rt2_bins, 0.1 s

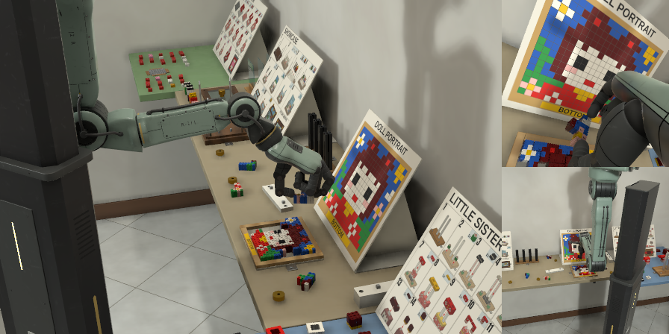R 361 -346 110, 2 0 -100, 42 -91 1, 25, tips 22 26 129, 22 86 131, 8 53 76, -14 51 68. Base. Camera -1015 -1132 940, 75 51 -43, 54 -84 -5

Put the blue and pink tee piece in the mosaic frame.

0 116 124 125 127 128 138 234 128 128 128 128 128 128 128 128 128 128 128 128 128 128 128
